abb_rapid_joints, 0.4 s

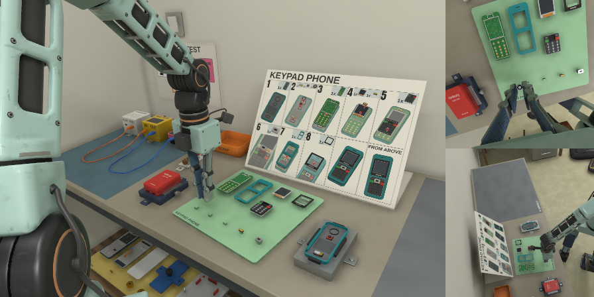R joints 14 25 -25 112 15 46 12, 395 -248 64, 0 0 -100, -86 -51 0, 15. Torso joints 280. Camera -275 -157 493, 88 -19 -43, -26 -96 -9
MoveAbsJ [13.6,25.3,-24.9,112.4,14.6,45.5,12.3], vmax, fine, tool0;
g_MoveTo 14.9;
Set_torso [280.0];

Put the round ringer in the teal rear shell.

MoveAbsJ [25.5,23.9,-26.6,111.7,14.2,47.7,-2.6], vmax, fine, tool0;
g_MoveTo 11.2;
